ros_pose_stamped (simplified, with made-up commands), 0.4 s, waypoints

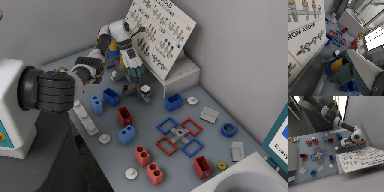R 527 -304 111, 0 0 -100, -75 -66 0, 53, tips 16 12 125, 22 80 126, 5 80 126, -12 75 122, -27 77 109. Base. Camera -555 -525 1186, 66 11 -74, 17 -99 0
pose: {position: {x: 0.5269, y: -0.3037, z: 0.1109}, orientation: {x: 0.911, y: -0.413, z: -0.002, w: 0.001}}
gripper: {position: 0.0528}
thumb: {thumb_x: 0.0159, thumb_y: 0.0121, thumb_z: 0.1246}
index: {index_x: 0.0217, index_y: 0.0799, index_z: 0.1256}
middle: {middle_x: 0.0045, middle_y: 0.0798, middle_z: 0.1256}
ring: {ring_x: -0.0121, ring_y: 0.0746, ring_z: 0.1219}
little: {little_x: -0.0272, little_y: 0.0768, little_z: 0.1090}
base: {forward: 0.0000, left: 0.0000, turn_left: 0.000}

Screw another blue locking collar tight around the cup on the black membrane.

pose: {position: {x: 0.5264, y: -0.3037, z: 0.1110}, orientation: {x: 0.952, y: -0.305, z: -0.002, w: 0.003}}
gripper: {position: 0.0516}
thumb: {thumb_x: 0.0158, thumb_y: 0.0110, thumb_z: 0.1246}
index: {index_x: 0.0216, index_y: 0.0810, index_z: 0.1256}
middle: {middle_x: 0.0045, middle_y: 0.0808, middle_z: 0.1257}
ring: {ring_x: -0.0121, ring_y: 0.0752, ring_z: 0.1219}
little: {little_x: -0.0271, little_y: 0.0774, little_z: 0.1090}
base: {forward: -0.0001, left: 0.0001, turn_left: 0.000}
